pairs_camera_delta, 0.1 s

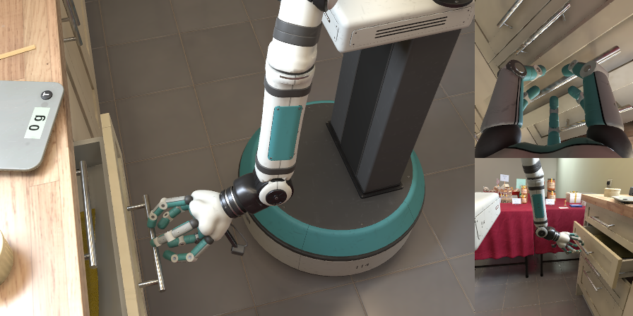R -148 159 1126, -86 44 26, -46 -43 -78, 54, tips 0 -35 147, 33 -11 146, 21 29 146, -20 29 146, -33 -11 146. Camera 1044, -2 -59 -81

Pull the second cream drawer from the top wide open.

position x=-15 y=+7 z=+4 rotation rx=+0.0 ry=+0.0 rz=-0.1 grip=-9 thumb thumb_x=+0 thumb_y=+6 thumb_z=+0 index index_x=-4 index_y=+2 index_z=+0 middle middle_x=-2 middle_y=-4 middle_z=+0 ring ring_x=+2 ring_y=-4 ring_z=+0 little little_x=+4 little_y=+2 little_z=+0
